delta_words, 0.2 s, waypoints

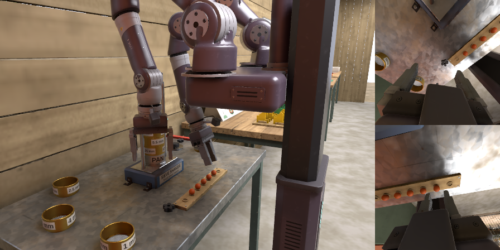R 80 379 959, 33 92 -19, 51 0 86, 32. L -108 285 766, 1 100 0, 100 -1 7, 94. Base. Camera 1210, 0 24 97, 100 2 0

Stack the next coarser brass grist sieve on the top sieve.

R right 0 L left 18 down 18 near 48 tipaway 0 open 1 B500500500
